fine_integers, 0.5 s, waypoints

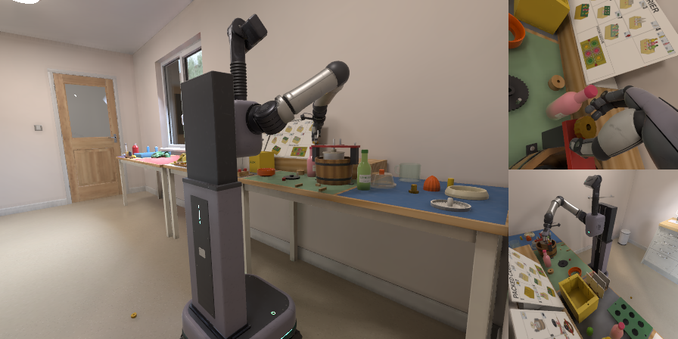R 520 -47 947, -1 -1 -100, 77 64 -1, 37, tips 13 14 105, 20 64 105, 5 64 105, -8 34 56. Base. Camera -587 -796 998, 66 74 -15, 74 -67 -3
51990,-4717,94676,-13240,-28441,182,3743,1256,1401,10470,2042,6393,10538,515,6416,10543,-825,3354,5561,0,0,0

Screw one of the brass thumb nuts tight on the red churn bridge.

52100,-4876,94656,5642,-30892,12,3671,1248,1506,10470,2041,6399,10536,514,6423,10539,-828,3353,5571,11,-2,-1
